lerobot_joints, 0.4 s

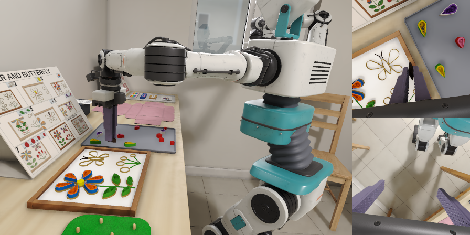R joints -16 138 44 123 -41 80 -125, 312 -203 273, 0 0 -100, 0 100 0, 128. L joints 102 91 -106 98 -90 87 39, 365 531 67, 0 -1 -100, 53 -85 1, 12. Torso joints 320. Base. Camera -318 856 370, 71 -65 -28, -65 -75 9
{"right_j1.pos": -15.8, "right_j2.pos": 137.8, "right_j3.pos": 44.5, "right_j4.pos": 123.5, "right_j5.pos": -41.4, "right_j6.pos": 79.6, "right_j7.pos": -125.3, "right_grip.pos": 100, "left_j1.pos": 102.4, "left_j2.pos": 90.9, "left_j3.pos": -105.6, "left_j4.pos": 98.3, "left_j5.pos": -90.2, "left_j6.pos": 86.8, "left_j7.pos": 39.1, "left_grip.pos": 9, "t1.pos": 320.1, "forward.pos": 0.0, "left.pos": 0.0, "turn_left.pos": 0.0}

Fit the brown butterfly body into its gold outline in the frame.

{"right_j1.pos": -15.7, "right_j2.pos": 137.9, "right_j3.pos": 44.6, "right_j4.pos": 123.1, "right_j5.pos": -41.2, "right_j6.pos": 80.0, "right_j7.pos": -125.4, "right_grip.pos": 100, "left_j1.pos": 100.3, "left_j2.pos": 95.8, "left_j3.pos": -105.2, "left_j4.pos": 92.0, "left_j5.pos": -91.2, "left_j6.pos": 85.1, "left_j7.pos": 43.9, "left_grip.pos": 6, "t1.pos": 317.7, "forward.pos": 0.0, "left.pos": 0.0, "turn_left.pos": 0.0}
